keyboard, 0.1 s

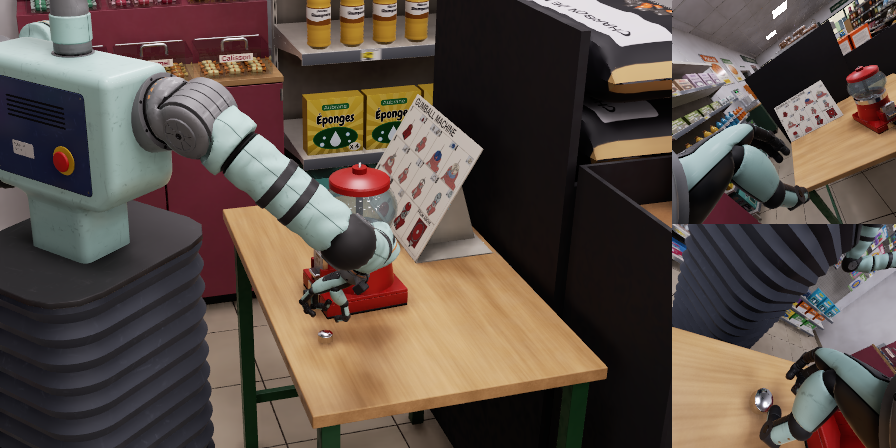R -22 989 1685, -1 100 0, -93 -1 38, 25, tips 13 14 90, 13 65 91, 5 36 63. L -479 665 2091, 34 93 -10, -83 25 -50, 44, tips 12 -11 105, 18 -67 105, 3 -68 105. Base. Camera 1037, 0 42 91, 100 0 0

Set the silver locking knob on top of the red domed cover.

L> x1
